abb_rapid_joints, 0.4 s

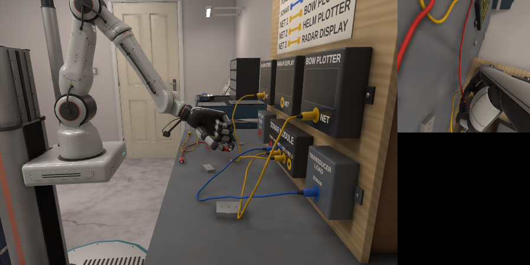R joints 0 8 141 38 -38 -86, 593 -106 905, 46 -75 -47, 80 58 -15, 2, tips 24 49 154, 26 80 157, 9 64 89, -14 60 79, -31 59 72. Torso joints 456. Base. Camera 448 -959 1175, 5 97 -23, 100 -5 -1
MoveAbsJ [-0.3,8.3,140.7,37.9,-37.7,-85.8], vmax, fine, tool0;
g_MoveTo 1.6;
Set_thumb [24.3,49.3,154.3];
Set_index [26.2,80.2,157.0];
Set_middle [9.4,64.1,88.9];
Set_ring [-14.1,60.4,79.5];
Set_little [-31.0,59.5,72.1];
Set_torso [456.2];
Set_base [0.0,0.0,0.0];

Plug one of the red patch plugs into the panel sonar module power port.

MoveAbsJ [11.2,8.3,138.4,-0.3,-30.4,-69.1], vmax, fine, tool0;
g_MoveTo 0.0;
Set_thumb [27.3,69.3,144.3];
Set_index [30.2,60.2,145.0];
Set_middle [9.4,64.1,89.5];
Set_ring [-14.2,60.1,79.7];
Set_little [-30.4,59.4,72.0];
Set_base [0.1,0.0,0.0];
